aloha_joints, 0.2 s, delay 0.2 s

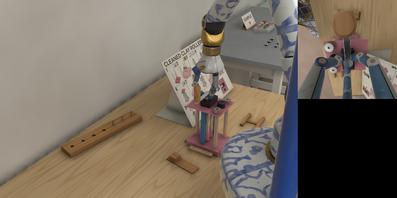R joints -9 24 -6 115 8 43 -4, 459 38 226, -3 5 -100, 100 0 -3, 15, tips 0 -13 145, 14 8 146, -15 9 145. Torso joints 585. Base. Camera -447 560 785, 83 -28 -48, -34 -94 -5
[-0.154, 0.420, -0.111, 2.015, 0.148, 0.746, -0.062, 0.10, 0.000, -0.013, 0.145, 0.014, 0.008, 0.146, -0.015, 0.009, 0.145, 0.585, 0.000, 0.000, 0.000]

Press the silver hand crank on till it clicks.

[-0.153, 0.421, -0.110, 2.013, 0.149, 0.747, -0.064, 0.12, 0.000, -0.014, 0.146, 0.015, 0.009, 0.146, -0.016, 0.009, 0.146, 0.585, 0.000, 0.000, 0.000]
